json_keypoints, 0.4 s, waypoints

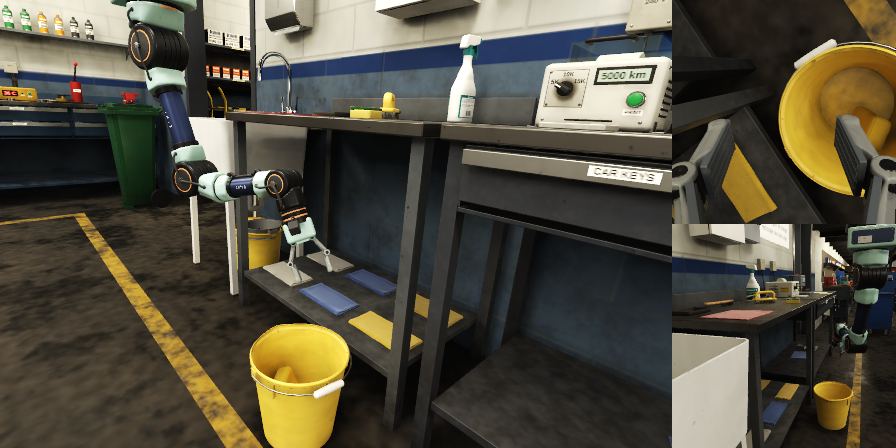R 489 168 530, 42 10 -90, -53 -78 -33, 68. Base. Camera 1139 -355 905, -71 64 -28, 66 75 5
{"arm": {"points": [438.1, 156.7, 638.5, 512.3, 202.8, 545.2, 465.9, 134.1, 515.8]}, "base": [0.0, 0.0, 0.000]}

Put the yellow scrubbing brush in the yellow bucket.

{"arm": {"points": [486.6, 180.7, 779.7, 570.0, 215.7, 689.4, 511.6, 158.8, 656.3]}, "base": [-0.1, 0.0, 0.000]}
